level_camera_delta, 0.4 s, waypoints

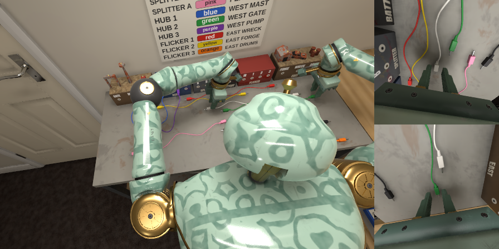R 497 651 518, 18 98 2, -12 0 99, 26. L 50 651 487, -17 98 -2, 12 0 -99, 26. Base. Camera 692, -8 86 51, 100 9 0

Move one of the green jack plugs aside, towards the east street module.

R503527500500499501500 L499501500500500500500
